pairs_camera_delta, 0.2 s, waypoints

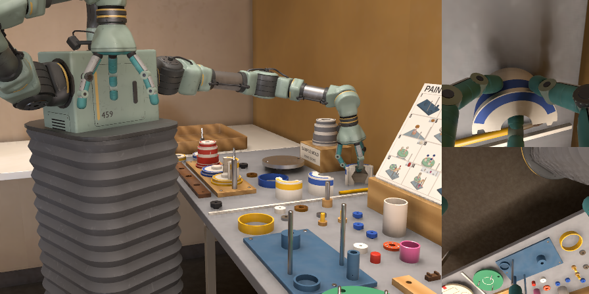R -216 -102 982, 2 98 21, 68 -17 71, 142, tips 0 -82 147, 71 41 147, -71 41 147. L 461 65 1620, 20 94 26, 75 -32 58, 33, tips 0 25 146, 21 -11 146, -21 -12 146. Base. Camera 473, -2 -98 -21

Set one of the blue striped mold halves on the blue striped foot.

R: position x=+0 y=+0 z=+0 index index_x=+0 index_y=+0 index_z=+0 | L: position x=-6 y=-19 z=-5 rotation rx=+0.1 ry=+2.1 rz=+0.9 grip=-15 thumb thumb_x=+0 thumb_y=-6 thumb_z=-2 index index_x=-11 index_y=+5 index_z=-4 middle middle_x=+10 middle_y=+6 middle_z=-5 | base forward=+0 left=+0 turn_left=+0.0
